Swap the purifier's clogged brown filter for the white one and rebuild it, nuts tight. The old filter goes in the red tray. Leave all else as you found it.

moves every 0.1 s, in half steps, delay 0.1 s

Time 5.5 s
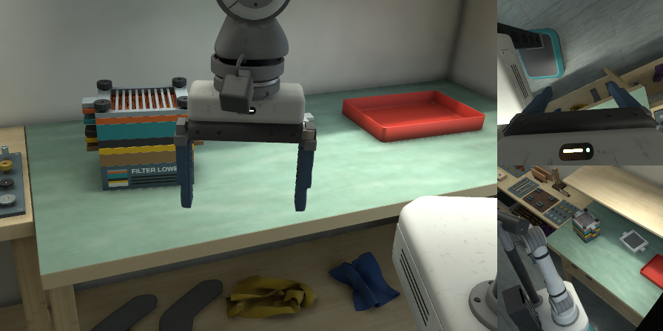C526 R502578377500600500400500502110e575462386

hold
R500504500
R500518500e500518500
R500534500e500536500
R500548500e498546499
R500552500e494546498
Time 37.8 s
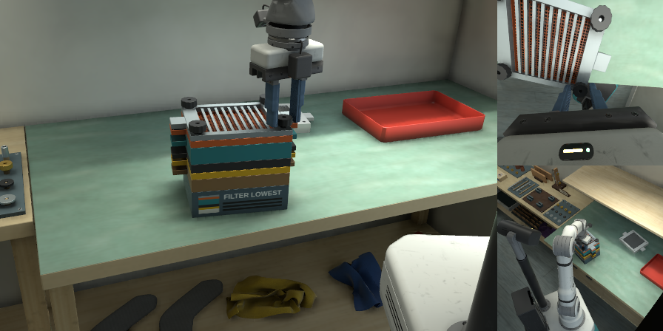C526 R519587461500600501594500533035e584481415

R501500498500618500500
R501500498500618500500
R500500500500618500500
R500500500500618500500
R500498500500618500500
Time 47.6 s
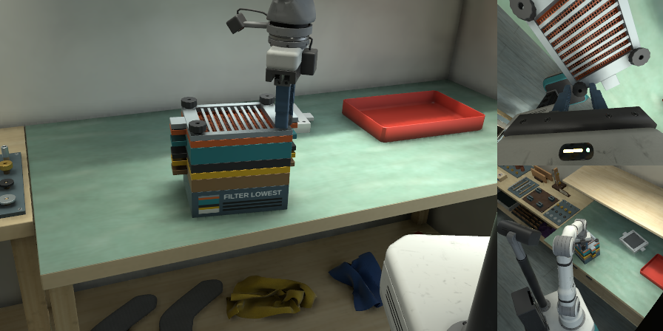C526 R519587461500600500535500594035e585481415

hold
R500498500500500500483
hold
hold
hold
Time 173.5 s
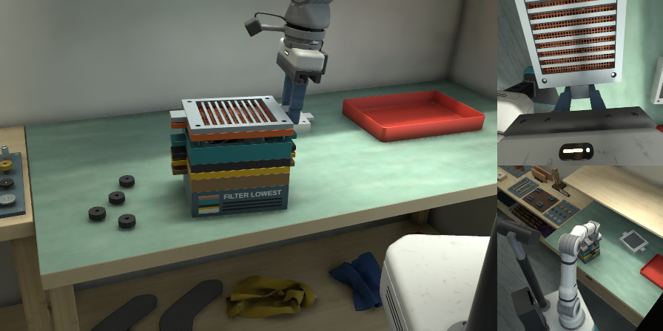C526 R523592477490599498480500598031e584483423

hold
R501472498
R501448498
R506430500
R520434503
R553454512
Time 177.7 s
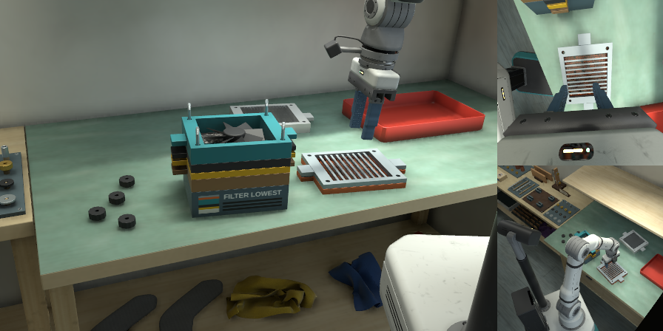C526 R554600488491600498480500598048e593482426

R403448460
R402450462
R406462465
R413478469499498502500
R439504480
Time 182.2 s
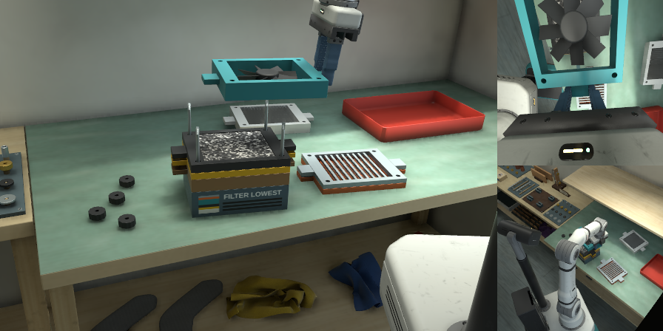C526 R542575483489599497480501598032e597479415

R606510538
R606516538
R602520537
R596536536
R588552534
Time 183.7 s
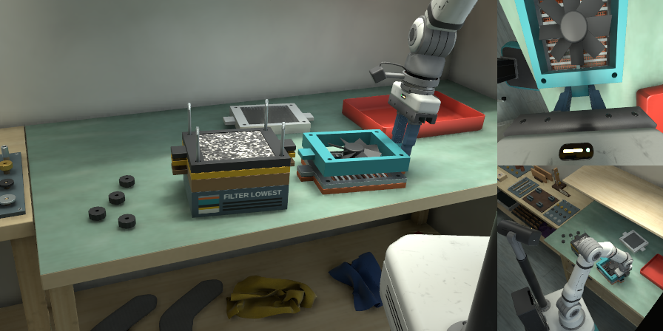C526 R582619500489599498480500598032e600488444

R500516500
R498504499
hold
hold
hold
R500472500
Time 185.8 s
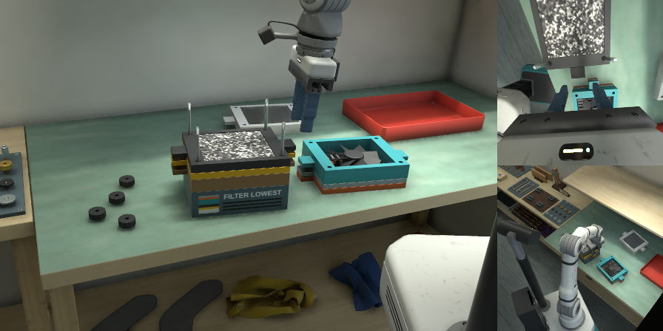C526 R525596477490599498480500598048e583484424

R492520498
hold
R500500500500500500500
hold
hold
R500522500
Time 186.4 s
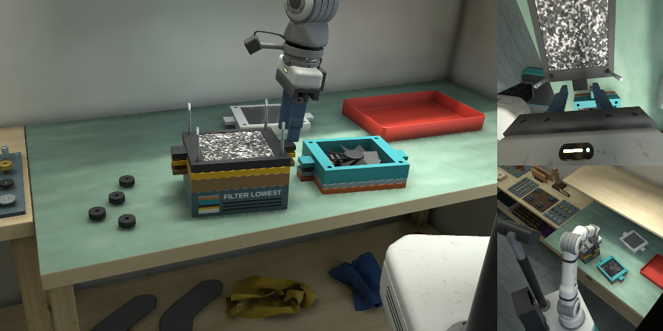C526 R523599477490599498480500598048e581485425

R500542500
R500550500
R500540500
R502522499
hold
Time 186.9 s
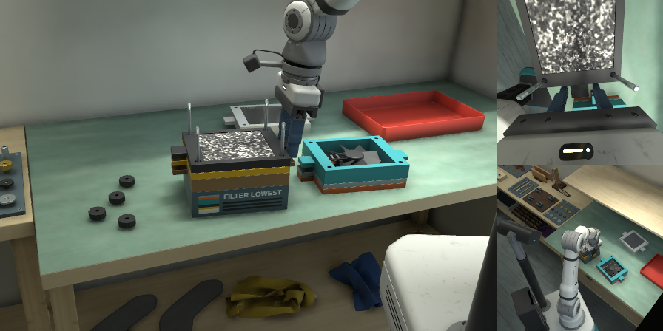C526 R523608477490599498480500598048e577487429

R500500500
R500500500500500500460
R500500500500500500460
R500500500500500500460
R500498500500500500460
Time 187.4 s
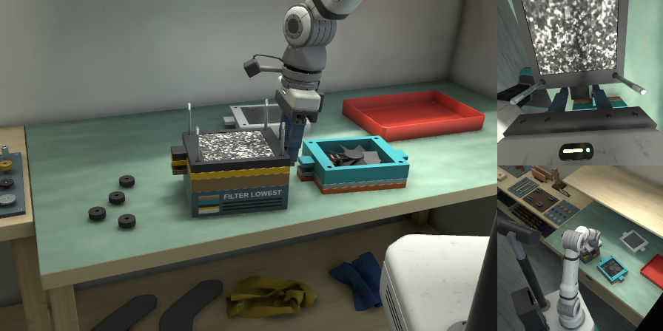C526 R523609477490599498480500598037e577487429

R500500500500500500463
hold
R500498500
R500488500
R498480499499500502500
R498482499
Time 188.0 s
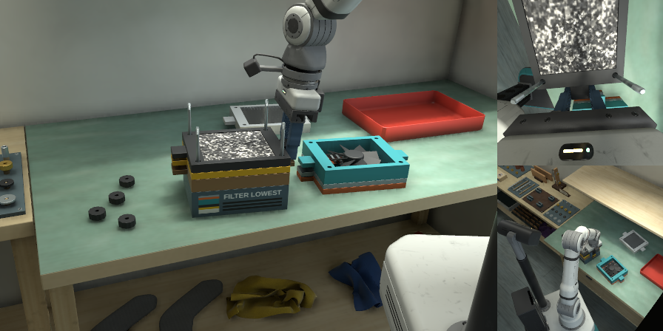C526 R523608477490600498480500598032e578487429

hold
R500496500
hold
R500492500
R500474500
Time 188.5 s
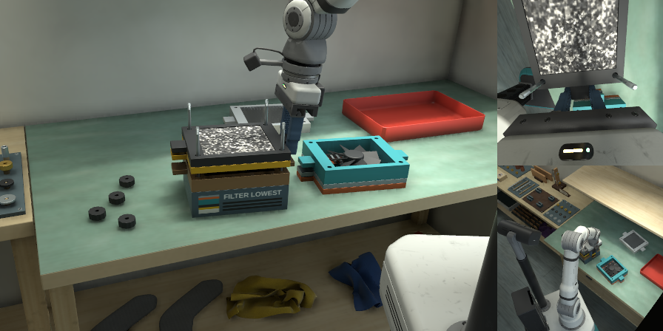C526 R523606476490599498480500598032e579486428

R500450500
R501430498
R501424498
R500424500
R500424500
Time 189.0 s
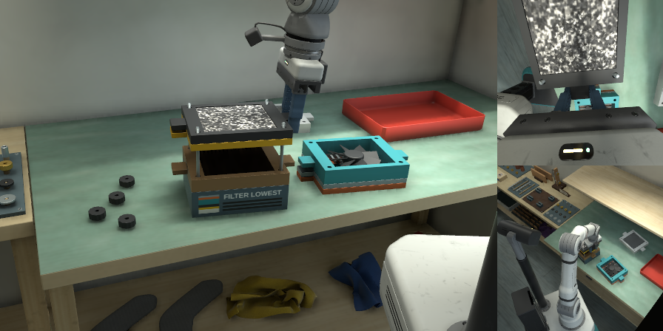C526 R523592476490599498480500598032e585483422

R508428502499500502500
R523434506
R556456517
R587478525
R605494532
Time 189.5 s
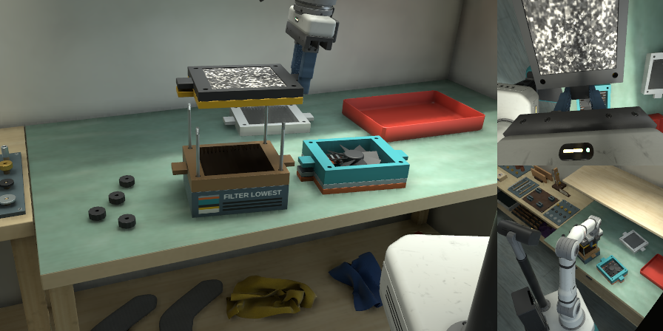C526 R531577479489599498480500598032e594480416

R609500533
R609506535
R608510539
R605518542
R600526545
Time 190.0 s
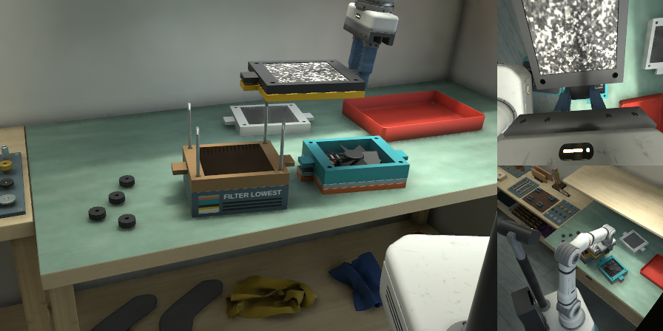C526 R558578488489599498480500598032e602478415

R594544543
R582560540
R564582531
R544596522
R529598514
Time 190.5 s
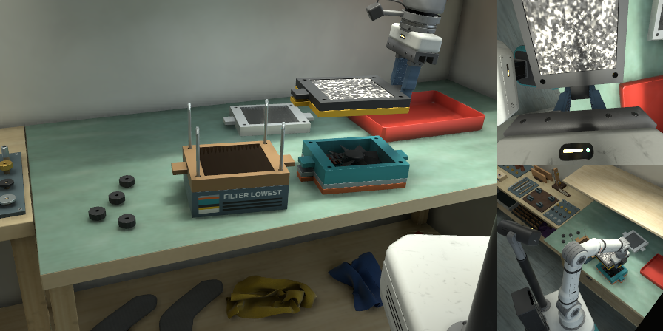C526 R579593497489599498480500598032e603481427

R518588509499502502500
R511566505
R506548502
R502534501
R500528500502500501516
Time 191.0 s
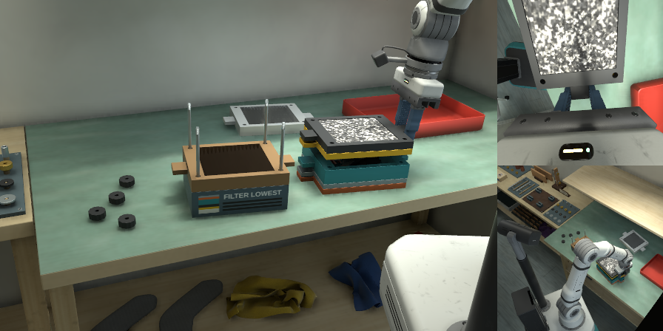C526 R583612499489599498481500598032e601486439

R500516500
hold
hold
hold
hold
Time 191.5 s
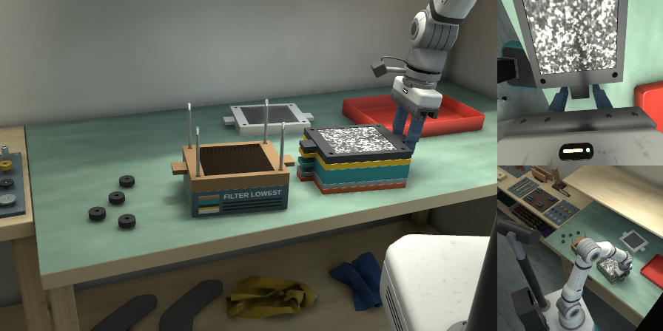C526 R583615499489599498481500598048e601486440

hold
hold
R500472500
R494444498
R470432488500498500500
R442440478
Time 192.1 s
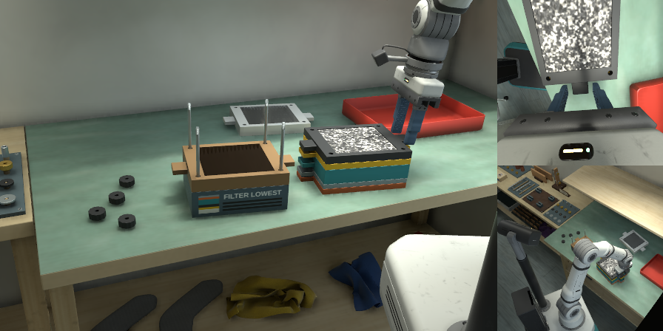C526 R580606498489599498481500598048e601484434

R415462469
R402482462
R397496458
R395500460
R395500460
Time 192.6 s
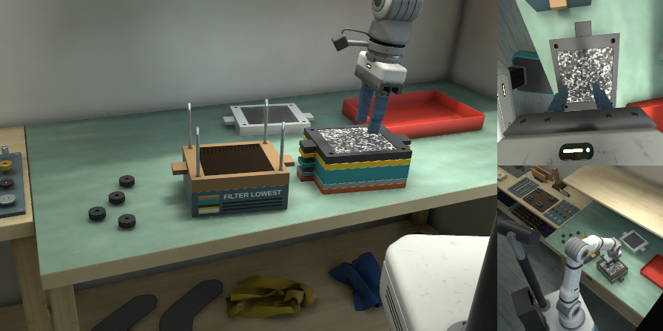C526 R556600489490599498480500598048e594482427

R395498460498498499500
R395498460
R397500458
R406508463
R419518470
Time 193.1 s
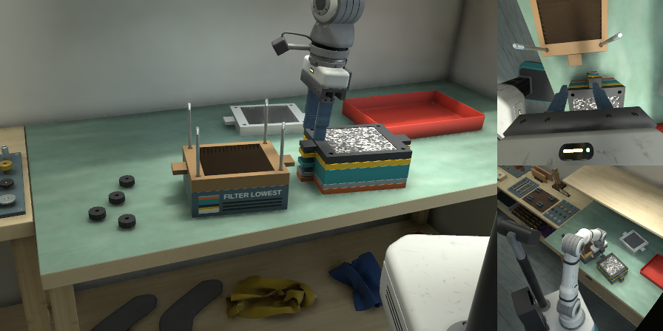C526 R530601479491600498479500598048e584484426

R447528482
R473532491
R492520498
R498508499
hold
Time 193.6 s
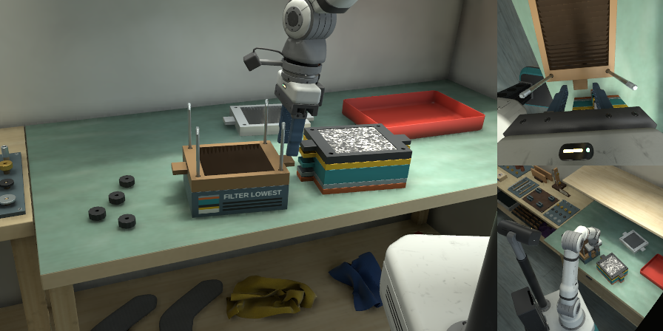C526 R523606476490599497479501598048e578487428

hold
R500518500
R500536500
R500542500
R500532500
R500518500
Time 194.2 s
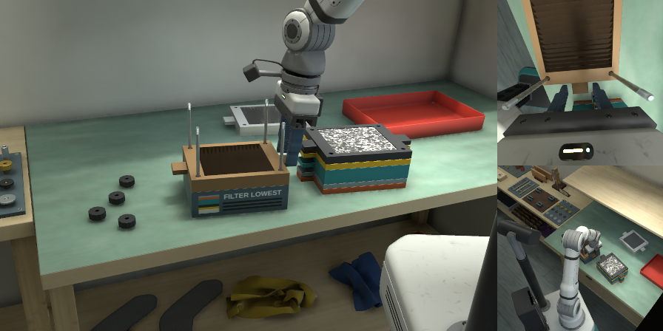C526 R523613477490599497479501598048e575489432

R500506500
hold
R500498500500500500460
R500500500500500500460
R500500500500500500460
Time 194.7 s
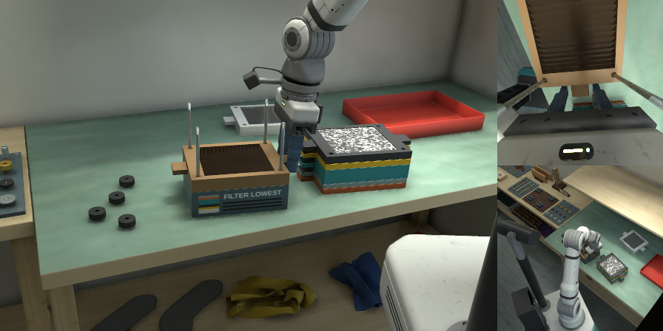C526 R523614477490599497479500598047e575489432

R500500500500500500460
R500498500500500500467
hold
hold
R500490500
R500480500499500502500
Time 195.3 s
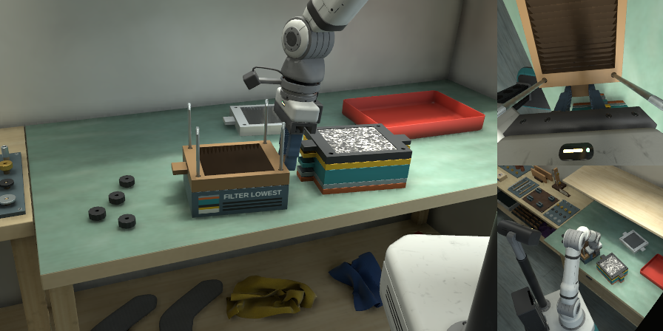C526 R523614477490599497479501598031e575489432

R498482499
hold
R500498500
hold
hold
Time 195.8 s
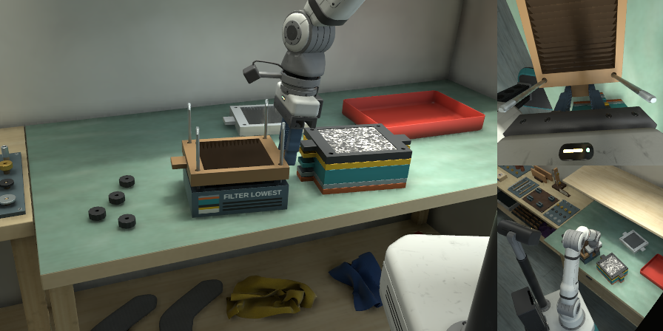C526 R523611477490599497479501598031e576488431

hold
R500476500
R501450498
R501430498501500502500
R498426499
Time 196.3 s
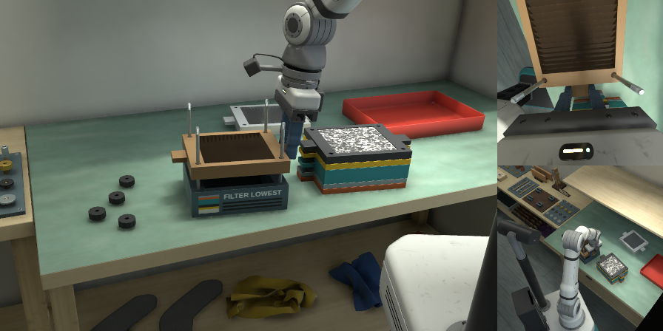C526 R523605476489599497479500598031e580486427

R498424501
R500426500
R500426500
R502428501
R513434512500500500500
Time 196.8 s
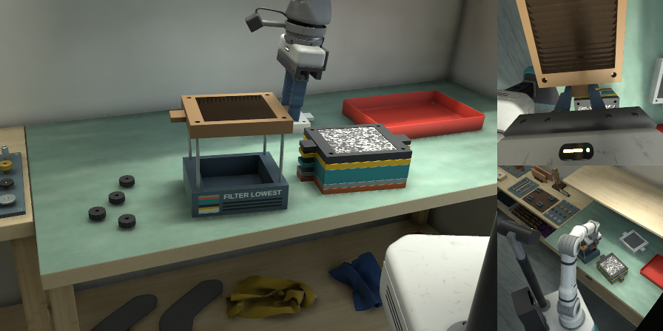C526 R523586476489599498479500598031e587482420

R533448525
R556472546
R577494562500498500500
R587506570
R589508571500496500500
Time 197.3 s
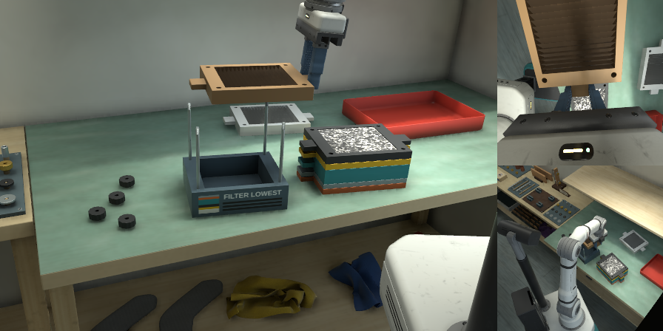C526 R535578487489599498478500598031e593481421

R587512570
R587514570
R587518569502498501500
R588522567502496501500
R588528565
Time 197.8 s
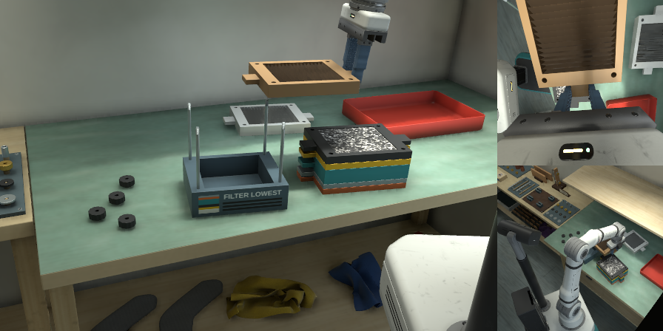C526 R558581505489599498476500597031e597483430

R588530567500498500500
R587534564500498500500
R587536562500496500500
R586538560
R585538562502498501500
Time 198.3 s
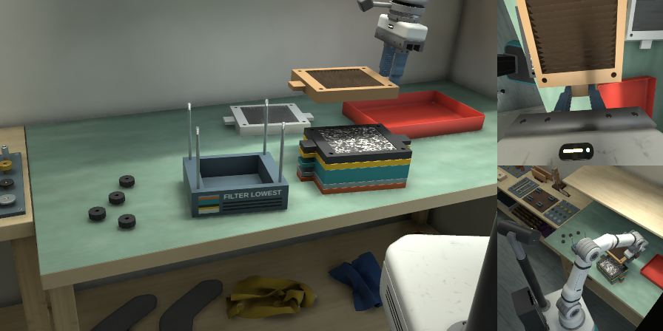C526 R581590521489599497473500596031e602488444

R585538564502498501500
R584536568500496500500
R581534571
R576532574500498500500
R573530577502498501500
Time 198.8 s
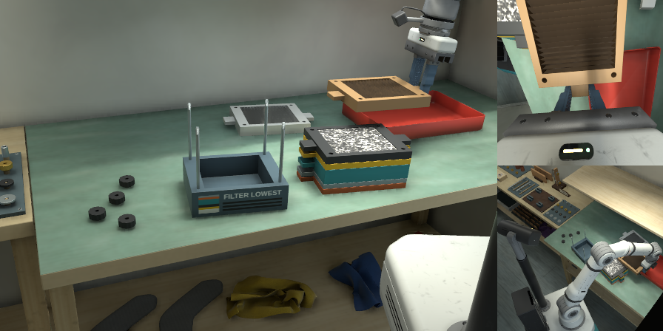C526 R602600538489599496471500596031e609498460

R569530582502496501500
R566530588
R561528591500498500500
R559524592500498500500
R557524591502496501500
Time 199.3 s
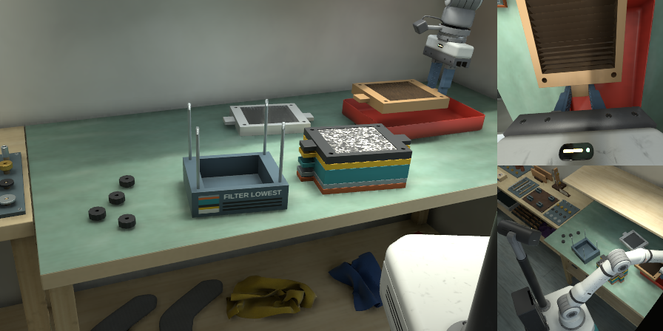C526 R619607560489599496469500595031e617517478

R554522587
R548520577502498501500
R533518556
R520518534
R509510515
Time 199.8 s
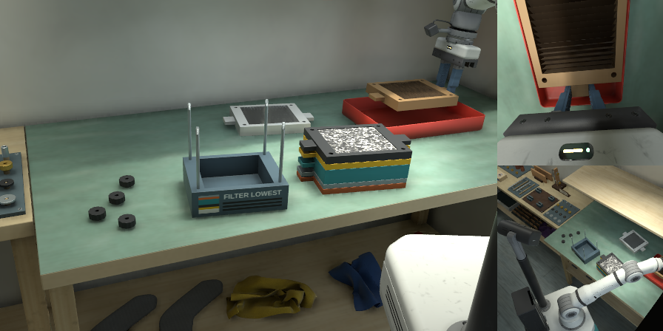C526 R631613579489599496467500594031e623541491

hold
R500498500
hold
hold
R501516488500500500500
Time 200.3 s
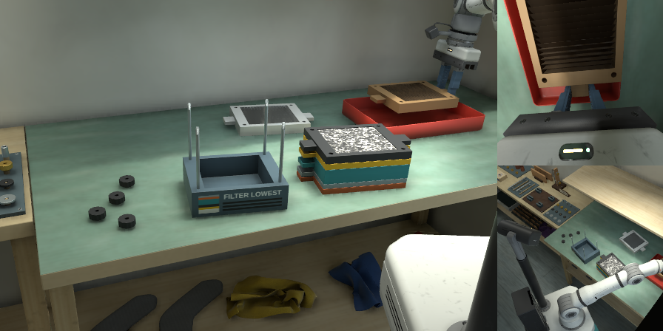C526 R632614580490599497467500594031e623542491

R504534476
R505546481498500499500
R502546492
R498540499
R498526499500500500517
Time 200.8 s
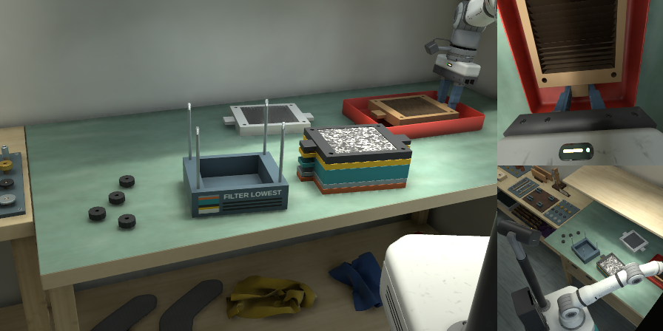C526 R632625577490599496467501594031e623542491

R501510498
hold
hold
hold
R500500500
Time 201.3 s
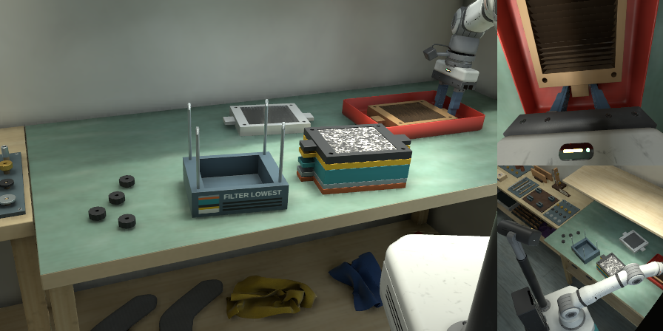C526 R632626577490599496467501594048e623542491

hold
hold
hold
R500468500
R494440500
R469424500502502499500
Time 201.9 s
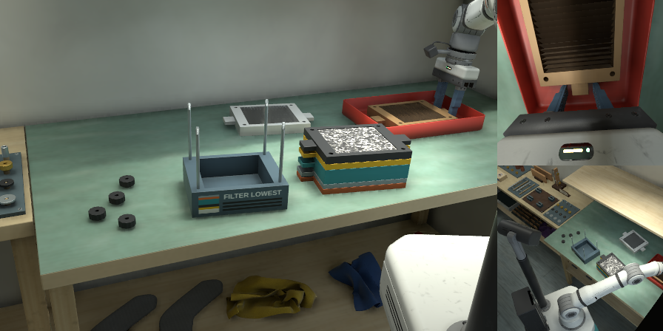C526 R632620577490599496467500594048e623540490

R438434498500504500500
R409456499500504500500
R393482497500504500500
R384500494500504500500
R382502494500506500500
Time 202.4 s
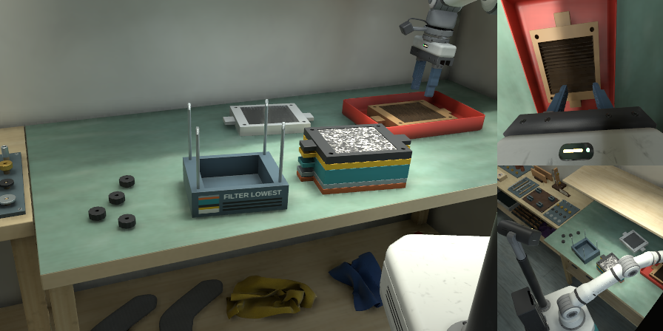C526 R609611577491600497470500595048e612532488

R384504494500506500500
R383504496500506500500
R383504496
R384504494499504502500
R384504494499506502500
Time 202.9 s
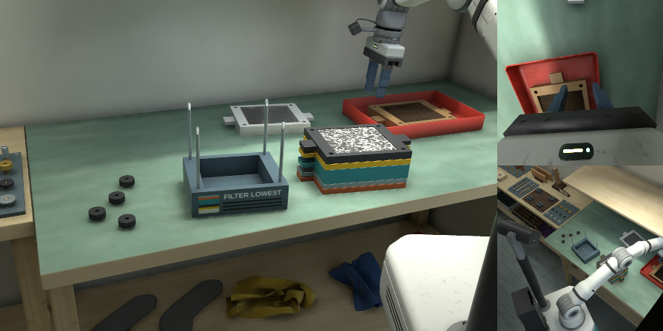C526 R579612576490600497474500597048e597533487

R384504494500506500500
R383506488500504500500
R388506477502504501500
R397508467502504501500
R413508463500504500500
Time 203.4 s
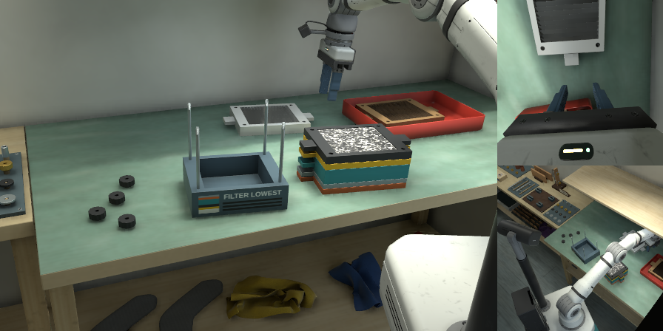C526 R550614571490600498479500598048e582535485

R441520472
R469528486499502502500
R489520495
R497508497
R501500498
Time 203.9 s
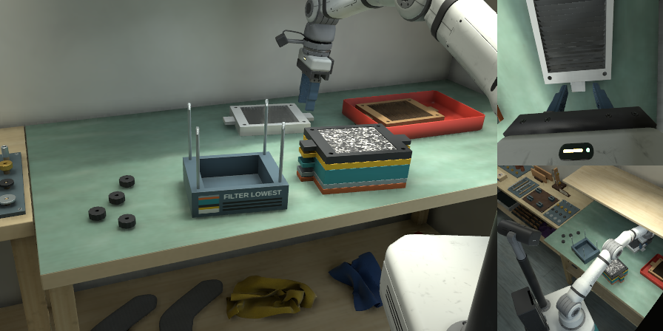C526 R542618567490599498480500598048e578536484

hold
R502502501
R507518496
R512534493500502500500
R509540496
R502536499
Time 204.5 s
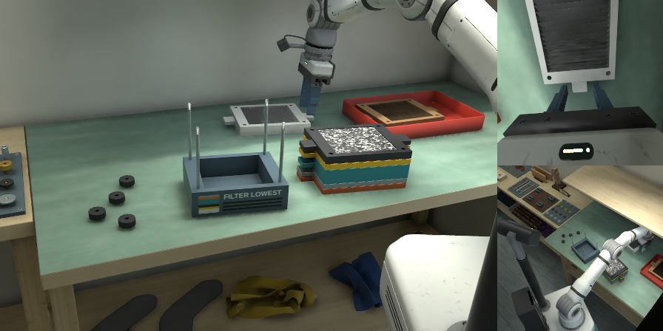C526 R543623566490599498481500598048e578536484

R500524500
hold
hold
R500498500500500500460
R500500500500500500460
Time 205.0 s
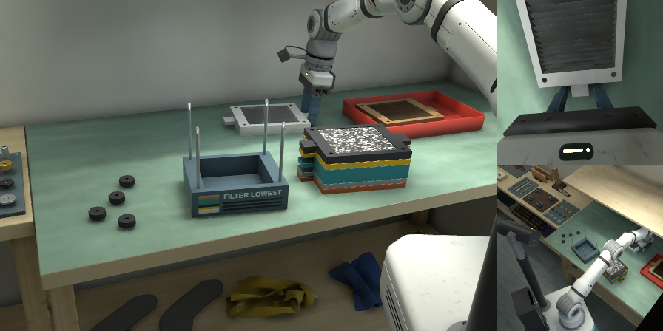C526 R543627566490599498481500598048e578537485

R501500498500500500460
R501498498500500500460
R500498500500500500465
hold
hold
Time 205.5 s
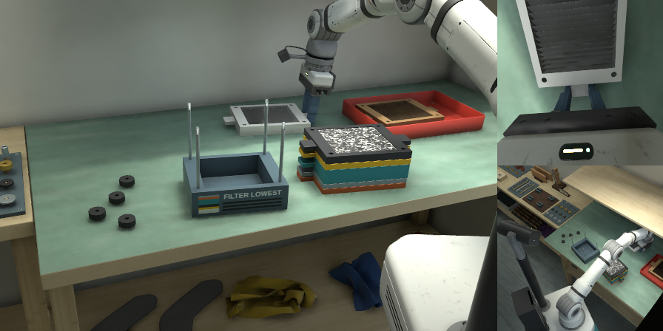C526 R543627566490599498481500598031e578537485

hold
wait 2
R505474489
R512450472
R525436445
R538444419499500502500
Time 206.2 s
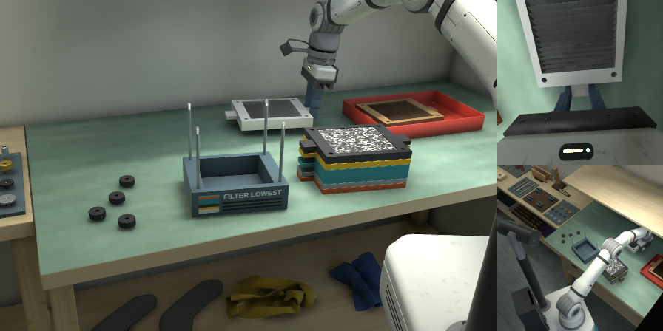C526 R546620561490599498481500598031e580527480

R545448406
R546446405
R546448405
R545448406
R545448406
